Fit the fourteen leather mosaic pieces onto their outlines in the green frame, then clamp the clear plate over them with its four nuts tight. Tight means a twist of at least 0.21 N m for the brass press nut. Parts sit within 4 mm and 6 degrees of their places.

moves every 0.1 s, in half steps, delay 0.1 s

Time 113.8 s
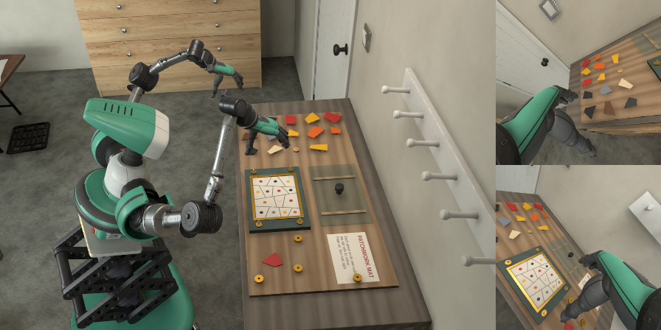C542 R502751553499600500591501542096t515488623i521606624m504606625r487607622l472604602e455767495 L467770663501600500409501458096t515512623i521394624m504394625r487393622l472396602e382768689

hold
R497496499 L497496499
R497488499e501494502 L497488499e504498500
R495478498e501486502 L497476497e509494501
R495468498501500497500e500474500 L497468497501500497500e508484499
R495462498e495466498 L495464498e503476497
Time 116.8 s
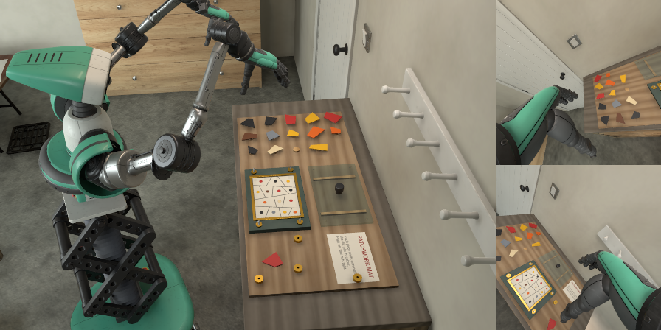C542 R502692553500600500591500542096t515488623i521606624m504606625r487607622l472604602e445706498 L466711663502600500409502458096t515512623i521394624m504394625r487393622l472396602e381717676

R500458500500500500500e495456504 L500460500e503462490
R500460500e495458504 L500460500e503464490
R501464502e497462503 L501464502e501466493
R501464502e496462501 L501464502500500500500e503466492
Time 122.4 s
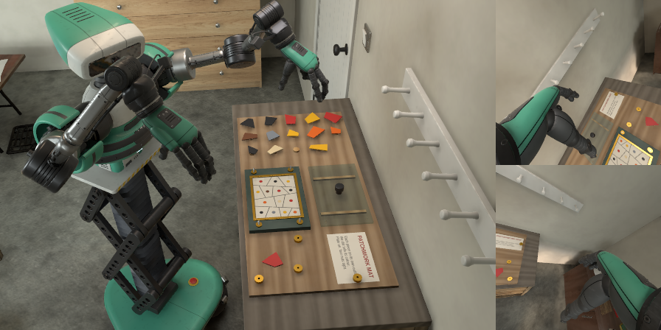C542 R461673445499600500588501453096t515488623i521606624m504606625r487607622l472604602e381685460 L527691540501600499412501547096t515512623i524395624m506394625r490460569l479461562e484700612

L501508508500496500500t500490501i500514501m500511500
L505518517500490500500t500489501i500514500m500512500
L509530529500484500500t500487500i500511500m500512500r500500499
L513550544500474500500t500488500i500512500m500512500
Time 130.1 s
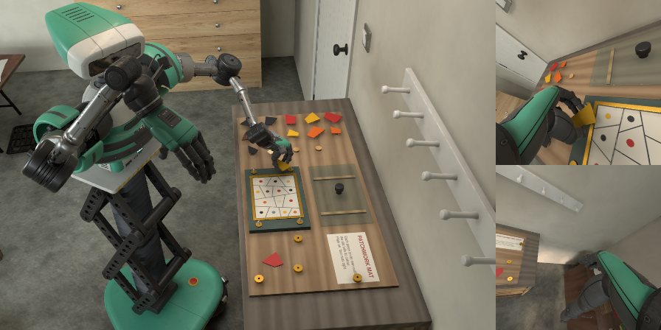C542 R461673445499600500588501453096t515488623i521606624m504606625r487607622l472604602e381685460 L511810592500600501418500442030t515477625i524432625m506432626r490460564l479460557e468746659

L413504406498552501500
L423510417498548501500
L443518439499536503500e506516478
L468528468498520501500
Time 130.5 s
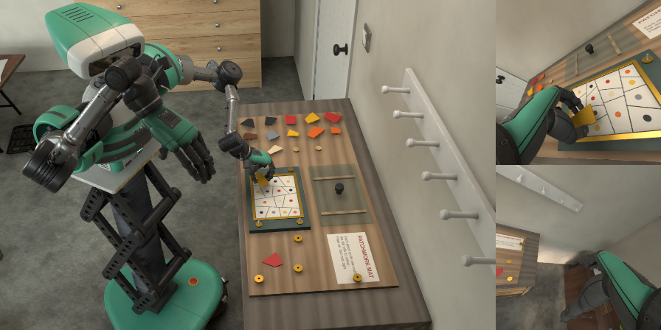C542 R460673445499600500588501453096t515488623i521606624m504606625r487607622l472604602e381685460 L496812577500600500405500469030t515477625i524432625m506432626r490460563l479460557e469751655

L489530489
L498524501
L501514502
hold
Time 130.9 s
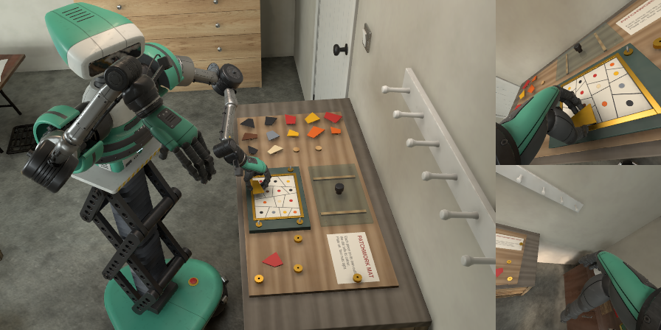C542 R461673445499600500588501453096t515488623i521606624m504606625r487607622l472604602e381685460 L496816577500600500404500470030t515477625i524432625m506432626r490460563l479460557e468752654

hold
hold
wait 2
L502504499
L504508499
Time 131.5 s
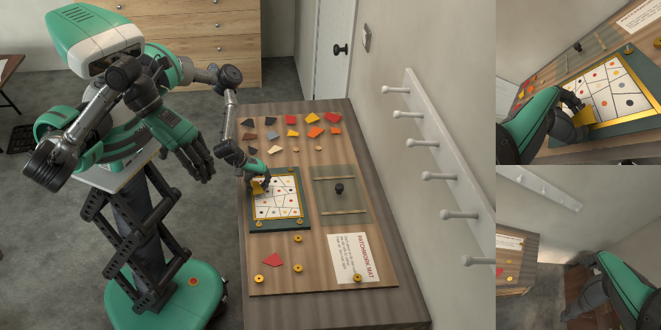C542 R461673445499600500588501453096t515488623i521606624m504606625r487607622l472604602e381685460 L496817577500600500405500470030t515477625i524432625m506432626r490460563l479460557e468752654

L503510497
L504508499500502500500
L502504499
hold
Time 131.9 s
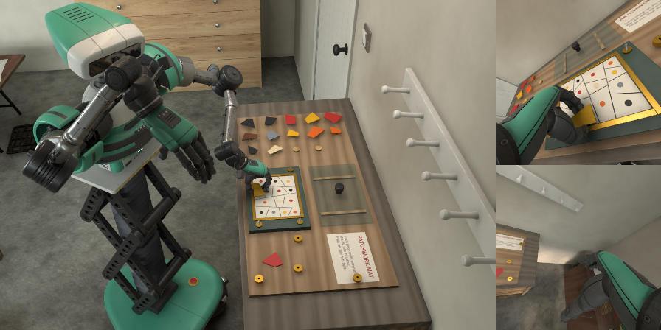C542 R461673445499600500588501453096t515488623i521606624m504606625r487607622l472604602e381685460 L496819576500600500404500471030t515477625i524432625m506432626r490460563l479460557e468753653

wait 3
Lt500498500i500501500m500501500
Lt500499500i500501500m500501500
Lt500501500i500499500m500499500
Lt500502500i500498500m500498500
Li500498500m500498500
Lm500498500
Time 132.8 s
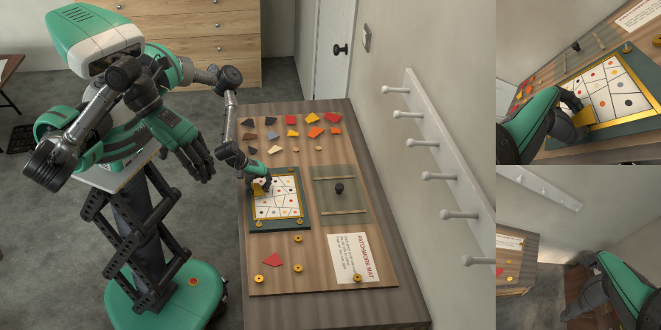C542 R461673445499600500588501453096t515488623i521606624m504606625r487607622l472604602e381685460 L496819576500600500404500471033t515478625i524430625m506430626r490460563l479460557e468753653

Lm500498500r500500501l500500501
Lr500500502
Lt500499499i500499500l500500502
Lm500500499
Lr500500501l500501501
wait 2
Le494510500
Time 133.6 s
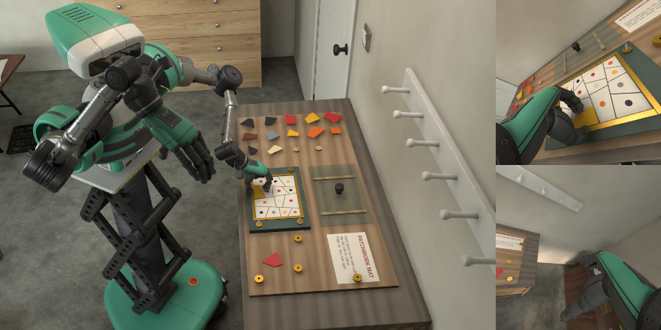C542 R461673445499600500588501453096t515488623i521606624m504606625r487607622l472604602e381685460 L496819576500600500404500471034t515478624i524428625m506429625r490460566l478461559e468753653

Le479528502
L497500499e467544503
Le460550501
Le454552499
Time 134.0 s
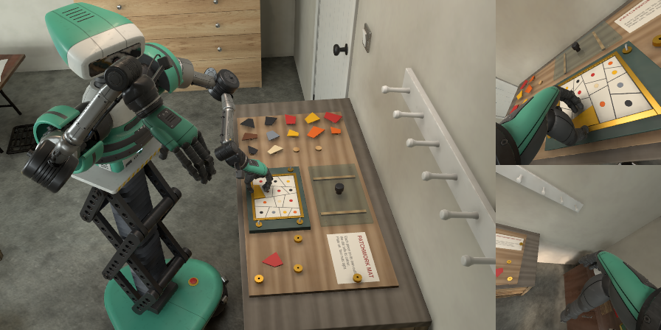C542 R461673445499600500588501453096t515488623i521606624m504606625r487607622l472604602e381685460 L496819576500600500404500471034t515478624i524428625m506429625r490460566l478461559e462760654

Le451552496
Le449550492
L500500500e445552487
Le441552483
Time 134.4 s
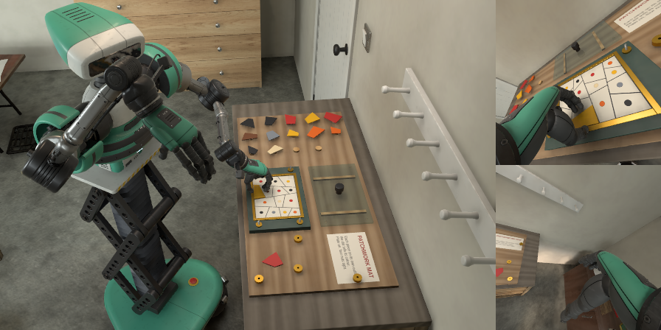C542 R461673445499600500588501453096t515488623i521606624m504606625r487607622l472604602e381685460 L496819576499600500404499471034t515478624i524428625m506429625r490460566l478461559e452771653

L500500500e437552478
Le444544477
hold
hold
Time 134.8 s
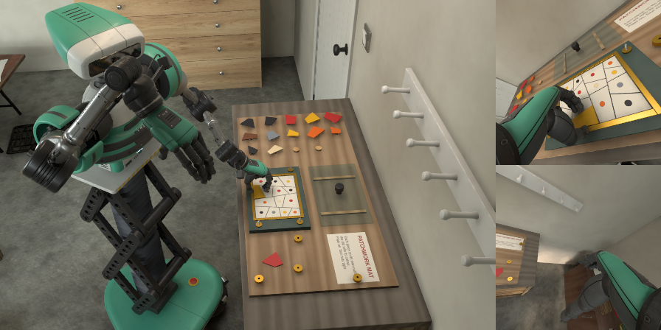C542 R460673445499600500588501453096t515488623i521606624m504606625r487607622l472604602e381685460 L496819576500600500404500471034t515478624i524428625m506429625r490460566l478461559e442779649

hold
L500492500t500504500i499496500m500496500
L501480502t500510500i499491500m500490500
L502464506500498500500t500514500i500486500m500486500
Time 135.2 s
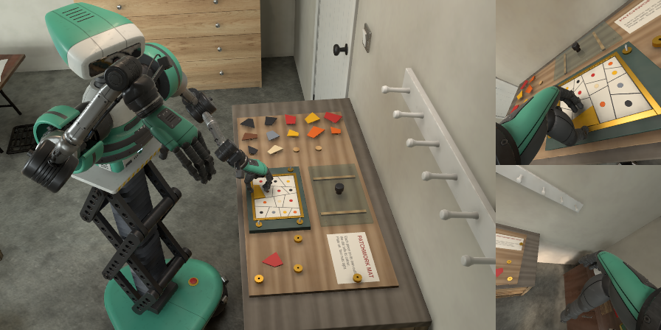C542 R461673445499600500588501453096t515488623i521606624m504606625r487607622l472604602e381685460 L496816576500600500404500471047t515484624i523422625m506422625r490460566l478461559e442779650

L510456515500496500500t500517500i500484500m500484500
L533464549502488499500t500513500i500487500m500487500
L555478584502480499500i500493500
L566492605500476500500m500497500
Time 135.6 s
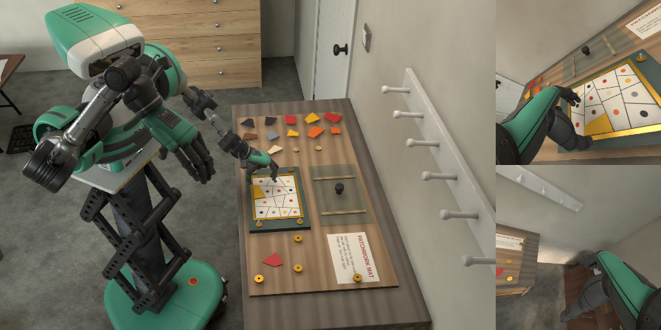C542 R460673445499600500588501453096t515488623i521606624m504606625r487607622l472604602e381685460 L504810588500600500408500461077t515499624i524407625m506407625r490460566l478461559e443776654

L571498612500474500500
L573500613500474500500
L573498613502474499500
L573498613502472499500e505472528
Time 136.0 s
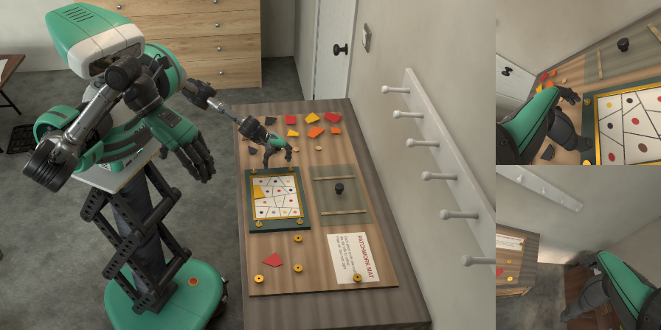C542 R461673445499600500588501453096t515488623i521606624m504606625r487607622l472604602e381685460 L518810609500600500415500447078t515499624i524407625m506407625r490460566l478461559e442771662

L573498613502472499500
L574498615502472499500
L571498614502474499500
L573498613501474497500
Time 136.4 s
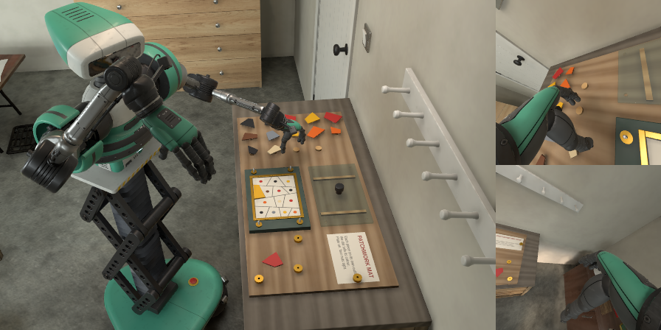C542 R461673445499600500588501453096t515488623i521606624m504606625r487607622l472604602e381685459 L535810635499600500429500430078t515499624i524407625m506407625r490460566l478461559e445766665

L573498613501474497500e530482499
L573498613501472497500e538480493
L571500612502472499500
L563510598502476499500
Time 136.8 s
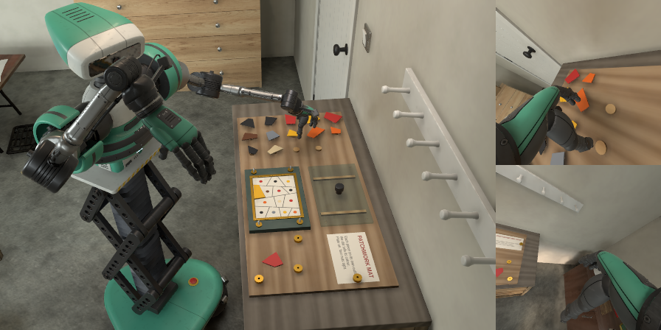C542 R460673445499600500588501453096t515488623i521606624m504606625r487607622l472604602e381685460 L550810658499600500444499417078t515499624i524407625m506407625r490460566l478461559e452763663

L551522579501482497500
L529534546501490497500
L511536517502496499500
L503528501
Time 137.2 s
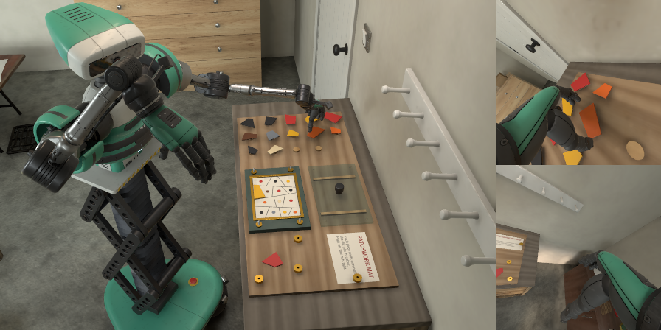C542 R461673445499600500588501453096t515488623i521606624m504606625r487607622l472604602e381685460 L556816666499600500449499414078t515499624i524407625m506407625r490460566l478461559e458762658

L501518497
hold
L499504498
hold
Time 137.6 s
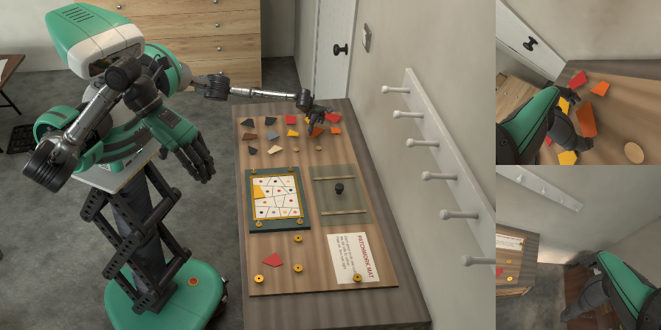C542 R461673445499600500588501453096t515488623i521606624m504606625r487607622l472604602e381685460 L556818666500600500449500414078t515499624i524407625m506407625r490460566l478461559e458763657

hold
hold
L500506500500498500500
L499516498
L499524498500498500500
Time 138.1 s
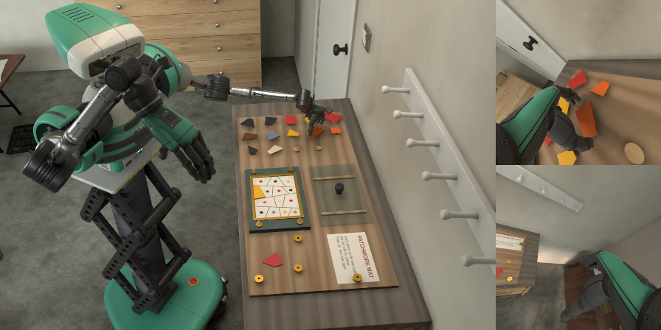C542 R460673445499600500588501453096t515488623i521606624m504606625r487607622l472604602e381685460 L556820666500600500450500413078t515499624i524407625m506407625r490460566l478461559e458763656

L500526500
L501520502
L498514501499500498500
hold
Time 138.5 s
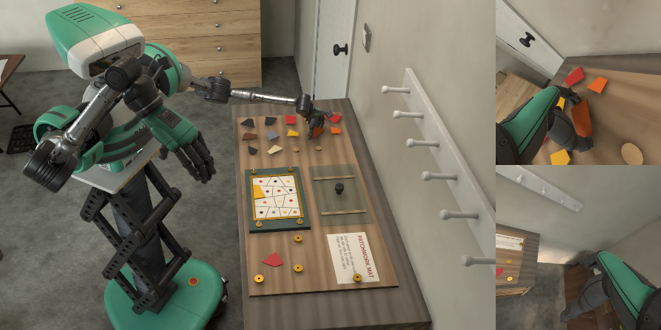C542 R461673445499600500588501453096t515488623i521606624m504606625r487607622l472604602e381685460 L556824666500600500450500413078t515499624i524407625m506407625r490460566l478461559e458764655

hold
L500500500
hold
Lt500495500i500503500m500503500
Lt500492500i500505500m500505500
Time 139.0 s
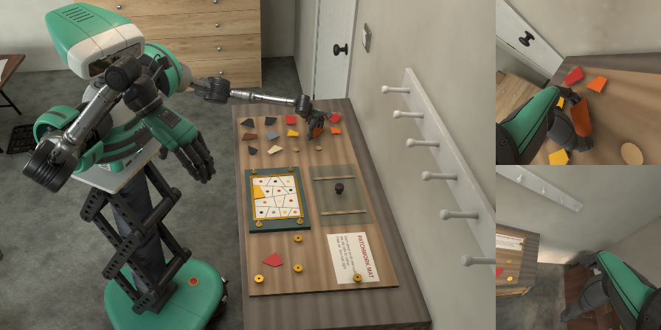C542 R461673445499600500588501453096t515488623i521606624m504606625r487607622l472604602e381685460 L556825666500600500450500413076t515499624i524408625m506407625r490460566l478461559e458764655

Li500505500m500505500
Lt500498500i500505500m500505500
Lt500496501i500501500m500501500
Lr500500499l501500499
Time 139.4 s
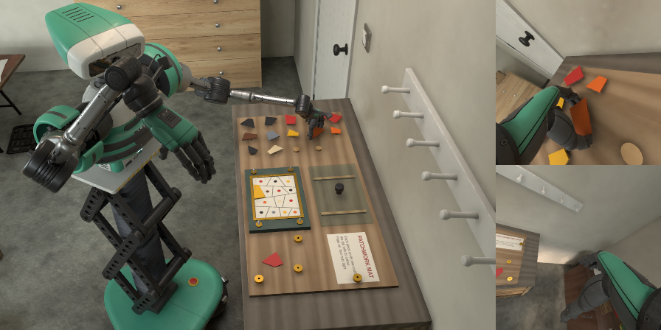C542 R461673445499600500588501453096t515488623i521606624m504606625r487607622l472604602e381685460 L556825666500600500451500413070t515496624i524411625m506411625r490460566l478461559e458764655

Lr500499498
Ll500499498
hold
hold
L500492500
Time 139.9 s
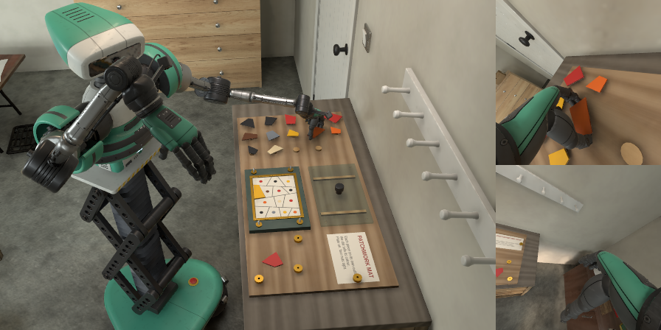C542 R461673445499600500588501453096t515488623i521606624m504606625r487607622l472604602e381685460 L556824666500600500451500413069t515494625i524410625m506410625r490459564l478460557e458764655

L500480500
L500462500
L498450494
L486442471500506500500
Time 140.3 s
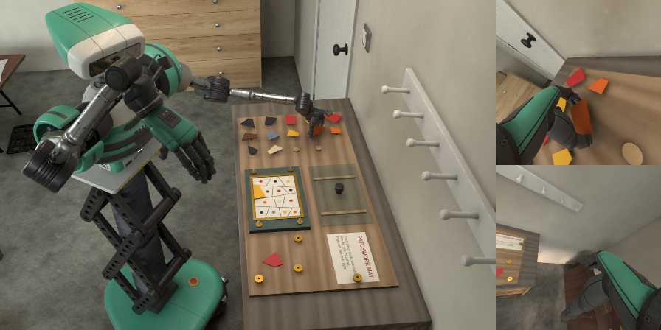C542 R461673445499600500588501453096t515488623i521606624m504606625r487607622l472604602e381685460 L556819666501600500451500413069t515494625i524410625m506410625r490459564l478460557e458763657

L470444441501516502500e476494531
L453464409501524502500e466502529
L443486389500528500500e465512520
L439500380498530501500
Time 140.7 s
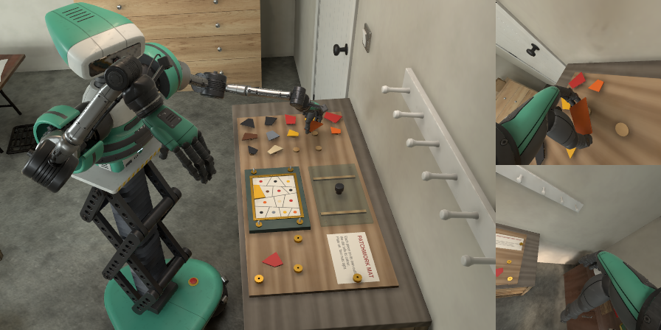C542 R460673445499600500588501453096t515488623i521606624m504606625r487607622l472604602e381685460 L547810649501600501439501421069t515494625i524410625m506410625r490459564l478460557e451764663

L438504378499530503500
L438502378499530503500
L438502378499532503500
L438502378498532501500e491516488
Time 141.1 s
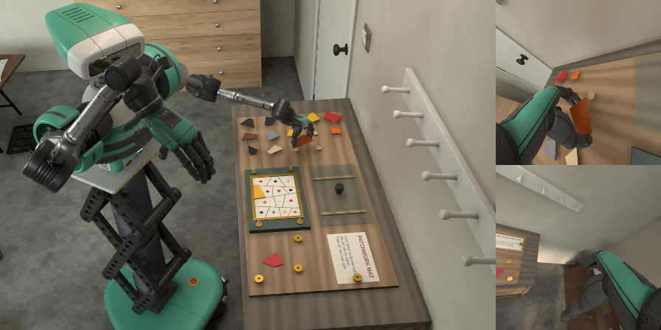C542 R461673445499600500588501453096t515488623i521606624m504606625r487607622l472604602e381685460 L534810625501600501423501436069t515494625i524410625m506410625r490459564l478460557e447768662

L437502381498530501500e495516483
L439500380498530501500e500520474
L439500380499530503500e504522466
L439502380499530503500
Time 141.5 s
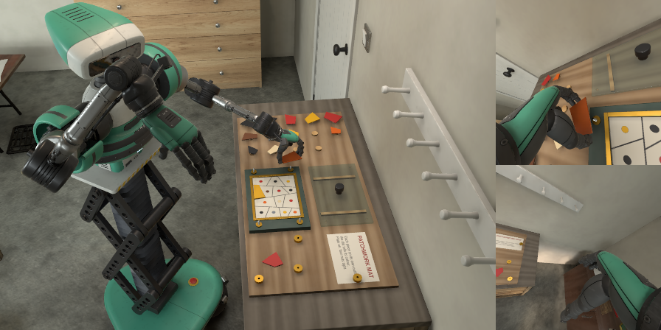C542 R460673445499600500588501453096t515488623i521606624m504606625r487607622l472604602e381685460 L523810603501600500412501452069t515494625i524410625m506410625r490459564l478460557e446772657

L440500382498530501500
L440500382498532501500
L440500384500530500500
L447506394500528500500
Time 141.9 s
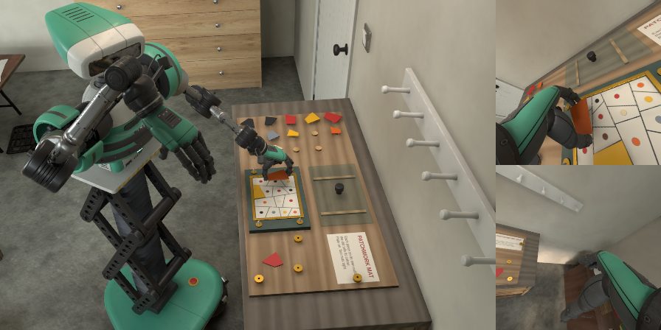C542 R461673445499600500588501453096t515488623i521606624m504606625r487607622l472604602e381685460 L508810576500600501403501475069t515494625i524410625m506410625r490459564l478460557e447777646

L456514412498522501500e506516457
L472524447498514501500
L488532477
L498528494
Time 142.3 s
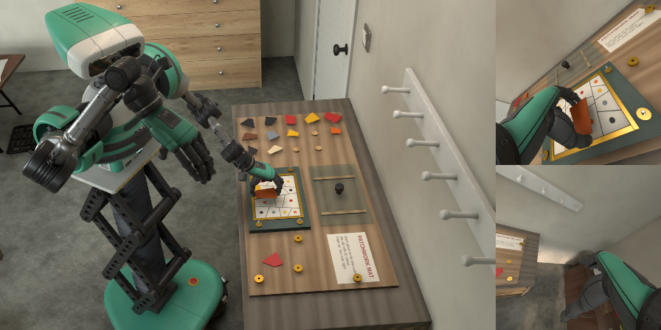C542 R460673445499600500588501453096t515488623i521606624m504606625r487607622l472604602e381685460 L502814564500600500401501485069t515494625i524410625m506410625r490459564l478460557e447780640

L498518501
hold
L500502500
hold
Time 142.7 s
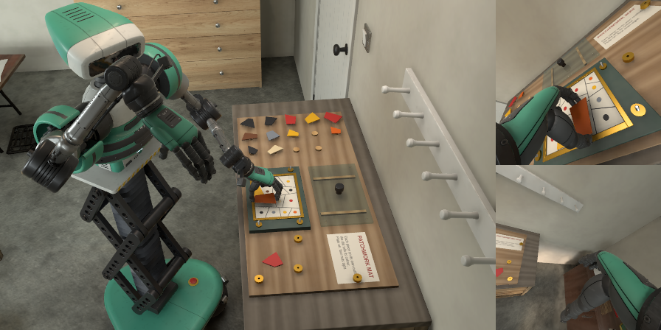C542 R460673445499600500588501453096t515488623i521606624m504606625r487607622l472604602e381685460 L502817563500600500401500485069t515494625i524410625m506410625r490459564l478460557e447780640

hold
L500498500500502500500
hold
hold
hold
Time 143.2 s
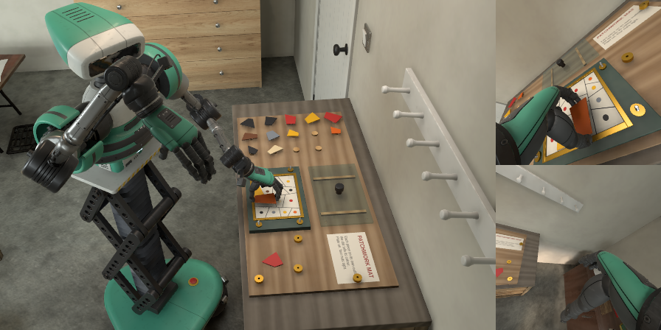C542 R461673445499600500588501453096t515488623i521606624m504606625r487607622l472604602e381685460 L502817563500600500401500486069t515494625i524410625m506410625r490459564l478460557e447780640

L499504503500498500500
L499506503
L499508503
hold
L500504500
